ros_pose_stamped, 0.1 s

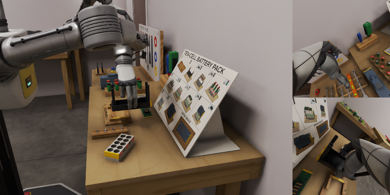R 528 -195 99, 0 -1 -100, -6 -100 1, 54, tips 12 13 134, 26 83 135, 7 84 136, -11 47 60. L 560 368 325, 0 0 -100, -100 0 0, 104, tips 9 10 133, 25 -112 135, 6 -113 135, -11 -113 131. Base. Camera 419 -1038 448, 18 91 -36, 98 -21 -2
right_pose: {position: {x: 0.5281, y: -0.1952, z: 0.0995}, orientation: {x: 1.000, y: -0.031, z: 0.000, w: 0.003}}
right_gripper: {position: 0.0544}
right_thumb: {thumb_x: 0.0124, thumb_y: 0.0130, thumb_z: 0.1340}
right_index: {index_x: 0.0258, index_y: 0.0833, index_z: 0.1354}
right_middle: {middle_x: 0.0069, middle_y: 0.0840, middle_z: 0.1356}
right_ring: {ring_x: -0.0107, ring_y: 0.0469, ring_z: 0.0603}
left_pose: {position: {x: 0.5601, y: 0.3683, z: 0.3253}, orientation: {x: 0.707, y: -0.707, z: -0.001, w: 0.002}}
left_gripper: {position: 0.1037}
left_thumb: {thumb_x: 0.0088, thumb_y: 0.0099, thumb_z: 0.1331}
left_index: {index_x: 0.0249, index_y: -0.1125, index_z: 0.1348}
left_middle: {middle_x: 0.0065, middle_y: -0.1126, middle_z: 0.1353}
left_ring: {ring_x: -0.0114, ring_y: -0.1133, ring_z: 0.1313}
base: {forward: 0.0000, left: 0.0000, turn_left: 0.000}

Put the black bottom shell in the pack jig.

right_pose: {position: {x: 0.5221, y: -0.1815, z: 0.0986}, orientation: {x: 0.993, y: -0.118, z: 0.000, w: 0.002}}
right_gripper: {position: 0.0391}
right_thumb: {thumb_x: 0.0124, thumb_y: 0.0261, thumb_z: 0.1329}
right_index: {index_x: 0.0253, index_y: 0.0768, index_z: 0.1346}
right_middle: {middle_x: 0.0064, middle_y: 0.0790, middle_z: 0.1345}
right_ring: {ring_x: -0.0107, ring_y: 0.0463, ring_z: 0.0606}
left_pose: {position: {x: 0.5598, y: 0.3683, z: 0.3256}, orientation: {x: 0.707, y: -0.707, z: 0.000, w: 0.001}}
base: {forward: -0.0002, left: 0.0000, turn_left: 0.000}
